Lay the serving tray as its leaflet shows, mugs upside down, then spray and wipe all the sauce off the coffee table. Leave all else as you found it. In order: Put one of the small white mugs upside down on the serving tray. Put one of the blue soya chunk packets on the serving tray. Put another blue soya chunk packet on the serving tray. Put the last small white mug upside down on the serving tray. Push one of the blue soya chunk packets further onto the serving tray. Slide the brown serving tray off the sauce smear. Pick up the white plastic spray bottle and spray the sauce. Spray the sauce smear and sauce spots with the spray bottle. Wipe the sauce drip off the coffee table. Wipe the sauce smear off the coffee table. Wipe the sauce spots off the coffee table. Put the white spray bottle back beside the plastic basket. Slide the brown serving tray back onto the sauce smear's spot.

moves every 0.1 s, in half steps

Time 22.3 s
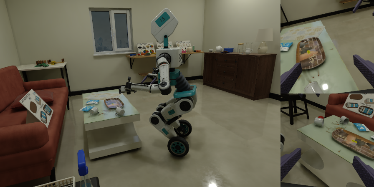C516 R512622764441545433423496564128e621565798 L465614648485544589599502516128e542582556

R500500500500500500462 L500500500500500500462
R496500509505500496500 L500500500498504503500
R489500524509500489500 L498502499493510510500
R479500539517498482500 L498504499489516517500
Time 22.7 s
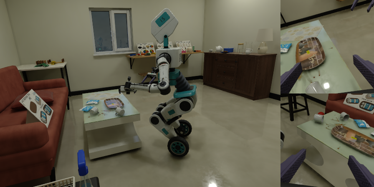C516 R511622767444551435423497564094e619562800 L464614648487546588599507511115e541582556

R474502550523498477500 L498506499487520523500
R473500559527498474500e452486521 L497506498486522524500
R476498561528498473500e456518509 L497506498484524523500
R477498557528498473500 L497506498484524523500
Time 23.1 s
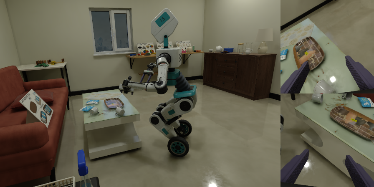C516 R506622780458573446421501562090e609559806 L464615648493553584596525492090e535580555

R478498555528498473500 L497506498484524523500
R481498550527500474500 L497506498483524525500
R483496547527500474500 L497504498485524526500
R487494542528498473500 L497504498486524524500
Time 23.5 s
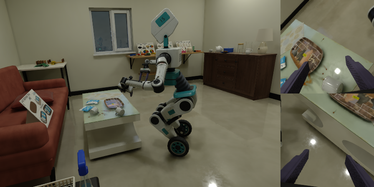C516 R502622790475589461421505562090e595565806 L463617647497561579587541471090e530578555

R489494538528498473500 L495506497484524523500
R494496534528498476500 L495506497483524525500
R500494529527498474500 L495506497486524524500
R503492524528498473500 L495506497486524524500
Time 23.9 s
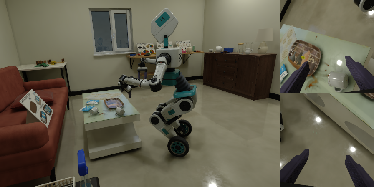C516 R501620797495598480422509562090e580567806 L462618647499570572571552451090e525575555

R504492519528498473500 L493506496485522526500
R509492516527498474500e447482496 L495504497485522526500
R512492511527498474500e452470500 L494504498484524523500
R516490506528498473500e453468498 L492504497484524523500
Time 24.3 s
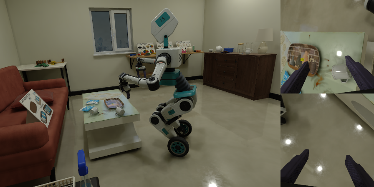C516 R503619800515599500423512563090e569563805 L461619646497577564550557434090e521573555

R518490502528498473500e456472495 L493506496484524523500
R520488499525496473500e457472493 L495504497486524524500
R522488496525496473500e459468492 L492504497486524524500
R524488492525498473500e455456492 L492504497485524526500
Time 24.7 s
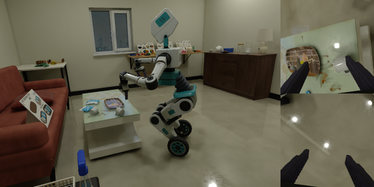C516 R508616800535592520424515564090e559557804 L459620645493583556525556421090e518572556

R524488489527498474500e450444488 L492504497483524525500
R523488491523498477500e454444486 L492504497484522523500
R519490493517500482500e466460487 L491504496486522524500
R512494496511500488500e478476490 L492504497486524524500
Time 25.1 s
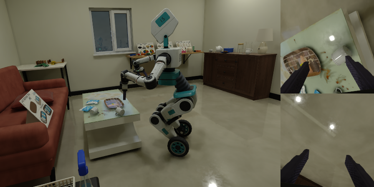C516 R512614798548581534426517566090e550546801 L457621645486586548500549413090e516571556

R506498499e489490495 L492502497485524526500
L492502497483524525500
L492502497484524523500
L492504497486524524500
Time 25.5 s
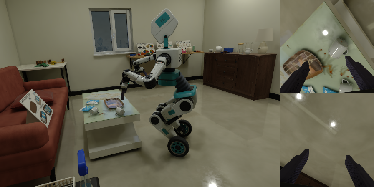C516 R513613798549580534426517565090e548545801 L455622644478588541476536410090e515570556

L489502498486522524500
L491502499484522523500
L491502499485524526500
L492502497485524526500
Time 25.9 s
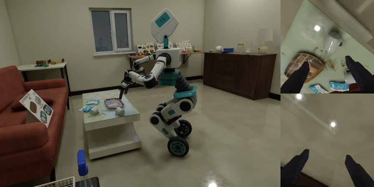C516 R513613798549580534426517565090e548545801 L454622644468587537454519413090e515569556

L492502497484524523500
L491502499484524523500
L490502501486524524500
L491500499486524524500
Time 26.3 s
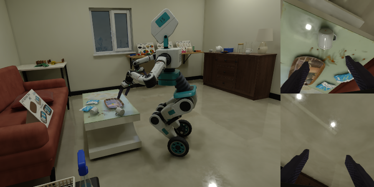C516 R513613798549580534426517565090e548545801 L452623644458584534437500422090e515568555

L491500499486522524500
L491500499487520523500
L494500501489516517500
L497500501493510510500
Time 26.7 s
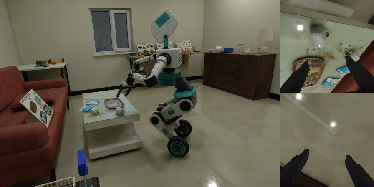C516 R513613798549580534426517565090e548545801 L450623643451581533429485432090e516567554

hold
hold
hold
R500504500 L500506500
R500516500e500518500 L500516500e502514501
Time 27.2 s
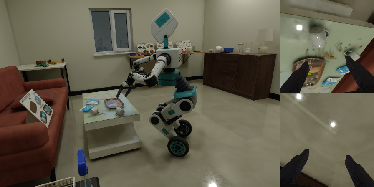C516 R513614798549580534426517565090e548545801 L450623644450580533428483433090e517567554

R500532500e500534500 L500532500e502530501
R500544500e500542500 L500544500e502542501
R500550500e500544500 L500550500e502546501
R500548500e500544500 L500548500e502544501
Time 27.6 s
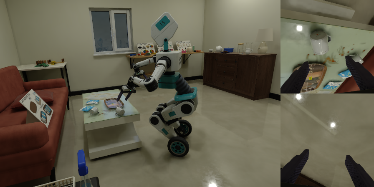C516 R513624798549580534426517565090e548553800 L450633643450580533428483433090e517575554

R500542500e500540500 L500542500e500540500
R500538500e500538500 L500538500e498538499
R500540500e500542500 L500540500e500540500
R500540500e500540500 L500540500e500540500
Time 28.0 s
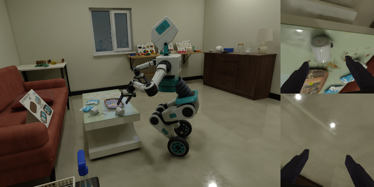C516 R513633798549580534426517565090e548562800 L450642643450580533428483433090e517584554

R500538500e500540500 L500538500e500540500
R500534500e502538501 L500534500e498538499
R500524500e502532501 L500524500e497532498
R500510500
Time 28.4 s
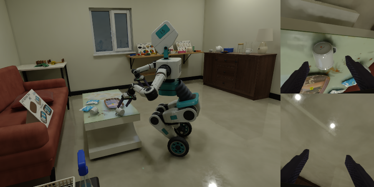C516 R513640798549580534426517565090e549570800 L450649644450580533428483433090e517592554

hold
hold
hold
hold
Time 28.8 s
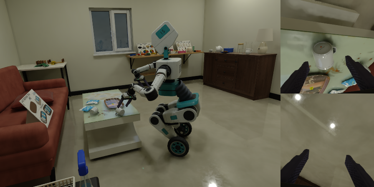C516 R513639798549580534426517565090e549571801 L450648643450580533428483433090e517592554

L496522507500502500500
L491544513500504500500
L489554517500506500500
L486552517500506500500
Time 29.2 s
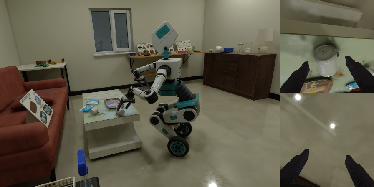C516 R513639798549580534426517565090e549571801 L448658646452580535425483436090e517598557

L484546516500504500500
L484536513
L485528512
L486524510500500500469
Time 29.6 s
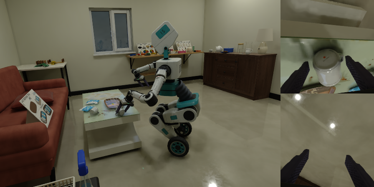C516 R513639798549580534426517565090e549571801 L444665649452580535425483437090e516605561

L491514506
L498506503
hold
hold
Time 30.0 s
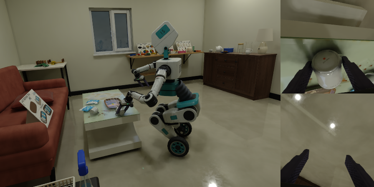C516 R513639798549580534426517565090e549571801 L444666650452580535425483437066e516607563

hold
hold
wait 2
L500474500500500500490
L502448497
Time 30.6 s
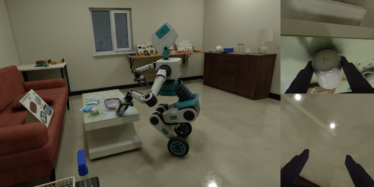C516 R513639798549580534426517565090e549571801 L444663650452580535425483436066e516607562

L513438487500494493500
L527444477499488483500
L538464468498484474500
L545484461498480470500
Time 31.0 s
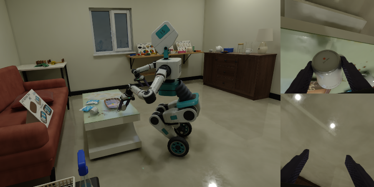C516 R513639798549580534426517565090e549571801 L451653644461587530429493430066e513599559

L548492460498478470500
L551494459498478470500
L551494459497480469500
L550492461497480469500
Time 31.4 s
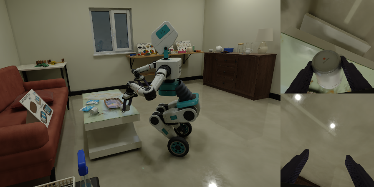C516 R513639798549580534426517565090e549571801 L461652635477595523441506419066e514591555

L550492461499480468500
L550492461499480468500
L550492461497480469500
L552492462497478469500
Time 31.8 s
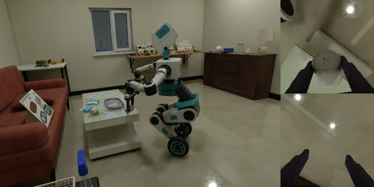C516 R513639798549580534426517565090e549571801 L472650627497598520458516411066e515582551

L552490462498478470500
L550490461498480470500
L552490462497480469500
L552488462497480469500
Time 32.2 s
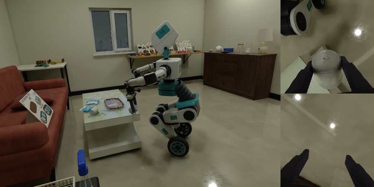C516 R513639798549580534426517565090e549571801 L482648619514597519475522406066e516563549

L549486463498480470500
L549486463498480470500
L550488464498480470500
L550488464498480470500
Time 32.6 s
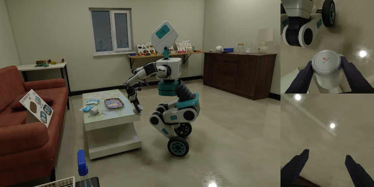C516 R513639798549580534426517565090e549571801 L494645610534591521497524403066e518547550

L550486464497480469500
L550486464497480469500
L550486464497480469500
L550486464497480469500
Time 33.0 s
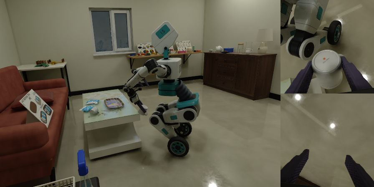C516 R513639798549580534426517565090e549571801 L505642602551582526518520404066e520541551

L550486464499480468500
L548486464498480470500
L547486466497480469500
L549484466497480469500
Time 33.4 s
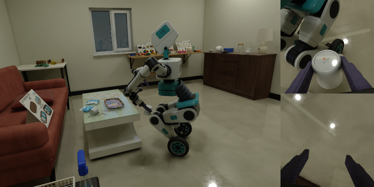C516 R513639798549580534426517565090e549571801 L516639595564569534537512408066e521538552

L549484466498480470500
L545484468498482470500
L537488474498486474500
L527492482498490482500
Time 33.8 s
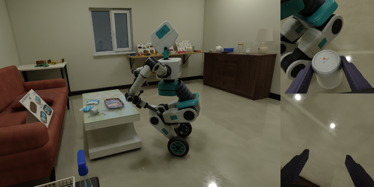C516 R513639798549580534426517565090e549571801 L524636588571556542550502413066e521538552

L514496490
L504498498499498497500
hold
hold
hold
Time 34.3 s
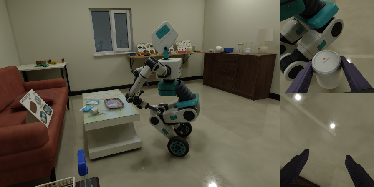C516 R513639798549580534426517565090e549571801 L525636588572555543552500414066e520538552

B499500494
B497500483
B494500470
R502500501 B492500458
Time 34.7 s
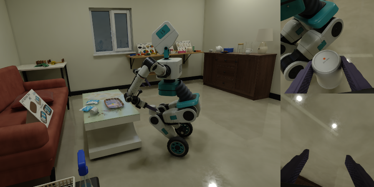C516 R520639801551580532430517569090e556571801 L522636590574555540547500412066e516538555

L497500501 B490501448
R502500501 B489501440
R503500499500502500500 B488501433
B487501428
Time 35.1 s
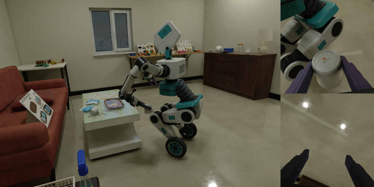C516 R548639807556580522443517581090e584571802 L513636599580555526531500405066e500538566

B486501425
B486501424
B486501425
B487501428
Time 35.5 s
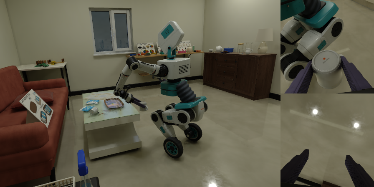C516 R586640808559580508464517592090e619571794 L503636614583555507508500400066e483538584

B488500434
B489500441
B491500450
B493501460
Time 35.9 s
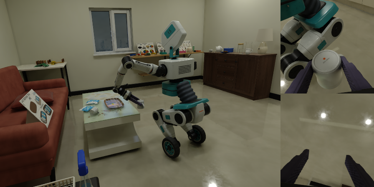C516 R615639802560580497481517597090e645571783 L498636627583555492490500401066e473538601

R499500502 B495501471
L501498498 B497500484
R497500501500498500500 B500499495
B507500500
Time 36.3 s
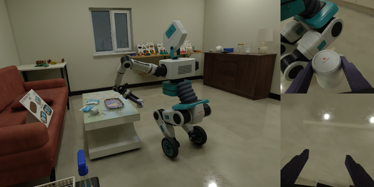C516 R623639800559580494486517598090e652571779 L497636631583555487484500401066e471538607

B517500501
B528500500
L500500500 B538500500
B546500500
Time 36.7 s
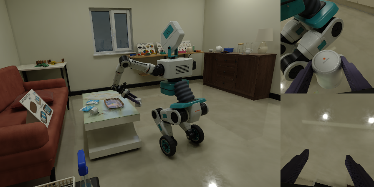C516 R617639809559580495485517597090e646571788 L492636640583555487485500401066e465538616

B552500500
B558500500
B563500501
B566500501
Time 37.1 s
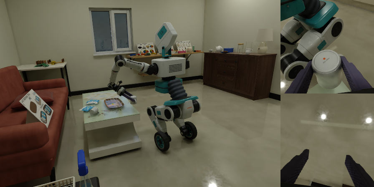C516 R604639831560580495485517597090e634571810 L479636661583555487485500401066e453538638

B568500500
B568500500
B566500501
B562500501
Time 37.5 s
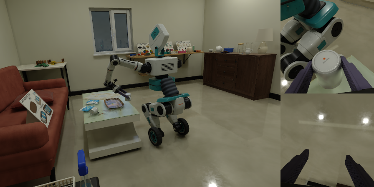C516 R589640857560580495485517597090e618571836 L464636687583555487485500401066e438538663

B557500500
B551500500
B544500501
B535500501
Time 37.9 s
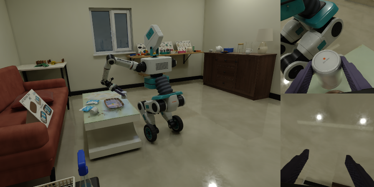C516 R578640875560580495485517597090e606571855 L453636705583555487485500401066e426538682

B526500500
B516500500
B507500500
hold
